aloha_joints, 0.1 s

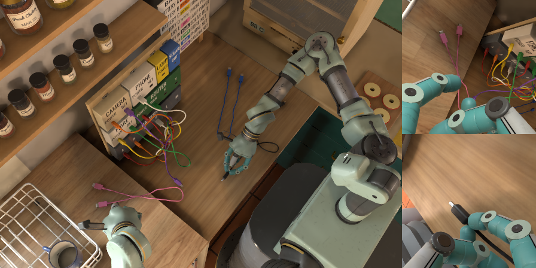R joints 94 40 -124 125 -107 28 -16, 370 -39 41, -3 63 -78, 4 -78 -63, 14, tips 0 28 102, 8 3 145, -8 3 145. L joints 118 78 -96 121 -111 80 -1, 485 337 298, 58 -26 -77, 70 -32 64, 28, tips 0 -29 102, 16 -9 146, -16 -10 147. Torso joints 390. Base. Camera 148 435 1333, 27 -36 -89, -77 -64 2
[2.058, 1.359, -1.675, 2.119, -1.936, 1.398, -0.014, 0.20, 0.000, -0.029, 0.102, 0.016, -0.009, 0.146, -0.016, -0.010, 0.147, 1.648, 0.694, -2.165, 2.185, -1.868, 0.484, -0.285, 0.10, 0.000, 0.028, 0.102, 0.008, 0.003, 0.145, -0.008, 0.003, 0.145, 0.390, 0.000, 0.000, 0.000]

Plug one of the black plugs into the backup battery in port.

[2.058, 1.359, -1.674, 2.120, -1.936, 1.399, -0.013, 0.20, 0.000, -0.029, 0.102, 0.017, -0.009, 0.147, -0.016, -0.009, 0.147, 1.689, 0.774, -2.085, 2.278, -2.045, 0.593, -0.011, 0.00, 0.000, 0.028, 0.102, -0.001, 0.003, 0.141, 0.002, 0.002, 0.140, 0.390, 0.000, 0.000, 0.000]
